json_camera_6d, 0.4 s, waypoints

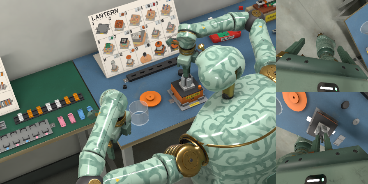R 207 -83 1952, 7 70 71, 39 -68 63, 14. L -63 179 1606, 7 70 71, 45 -65 60, 110. Base. Camera 1471, -7 -71 -71
{"right": {"position": [0.207, -0.083, 1.952], "rotation": [-0.918, -0.234, 0.320, 0.390, -0.675, 0.626], "gripper": 0.014}, "left": {"position": [-0.063, 0.179, 1.606], "rotation": [-0.888, -0.278, 0.367, 0.455, -0.654, 0.605], "gripper": 0.110}, "base": [0.000, 0.000, 0.000]}

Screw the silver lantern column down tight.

{"right": {"position": [0.207, -0.083, 1.952], "rotation": [-0.858, 0.402, -0.320, -0.510, -0.588, 0.628], "gripper": 0.014}, "left": {"position": [-0.063, 0.179, 1.606], "rotation": [-0.888, -0.278, 0.367, 0.455, -0.654, 0.605], "gripper": 0.110}, "base": [0.000, 0.000, 0.000]}
